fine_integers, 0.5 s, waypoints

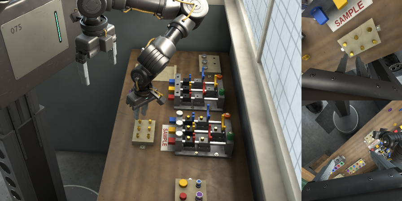R 312 41 406, 0 0 -100, 0 100 0, 110. L 296 258 70, -14 4 -99, -29 -96 0, 26. Base. Camera 875 -577 964, -42 65 -63, 84 54 0
31202,4110,40566,-42,31389,57,11000,29582,25850,6994,-30824,4615,2233,2550,0,0,0

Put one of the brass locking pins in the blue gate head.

31166,4206,40566,-43,31386,44,11000,29533,26013,4242,-30722,4576,2200,2497,-1,1,1
